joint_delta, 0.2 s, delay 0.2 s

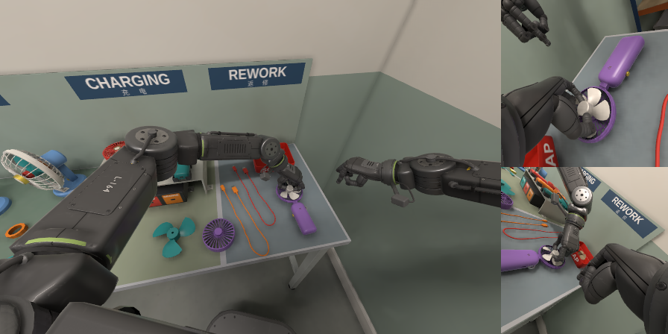R joints 123 56 -147 107 -5 15 96, 522 -187 117, 18 27 -95, 51 79 33, 0, tips 18 37 68, 15 40 104, 5 36 62, -8 33 56, -19 33 50. L joints 85 16 -105 74 115 -42 -44, 535 -50 22, 1 0 -100, -5 100 0, 11, tips 14 -23 89, 15 -56 91, 5 -38 53, -8 -35 47, -18 -35 43. Torso joints 657. Base. Camera 130 15 530, 69 13 -71, 19 -98 0

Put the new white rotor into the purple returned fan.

R503499498500500501502500t500500500i500501501m500500500r500500500l500500500 L511504499510504494508501t500501500i500499500m500500501r500500500l500500500 T499 B500500500
